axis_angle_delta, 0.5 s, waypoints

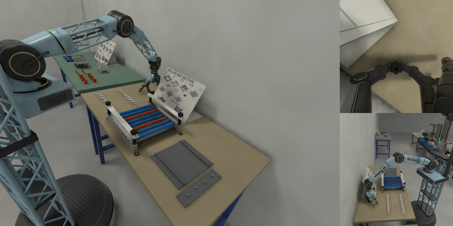R 914 -69 876, 0 0 -100, -44 90 0, 24, tips 0 -25 175, 30 117 164, 0 22 178, -30 117 164. Base. Camera -225 -816 1519, 76 37 -53, 49 -86 10

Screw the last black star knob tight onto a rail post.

position: 0.0 0.0 2.6; gripper: 0.9; thumb: 0.0 2.2 -0.9; index: 0.0 -1.5 1.0; middle: 0.0 -3.5 -1.7; ring: 0.0 -1.5 1.0
base: 0.0 0.0 0.0
